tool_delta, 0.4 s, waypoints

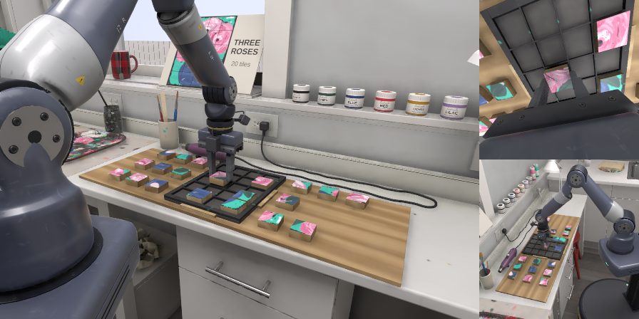R -46 332 768, 0 100 1, 87 0 -50, 44. Base. Camera 381, 0 35 94, 100 -1 0

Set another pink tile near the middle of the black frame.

R501502503500500499490 B500500500
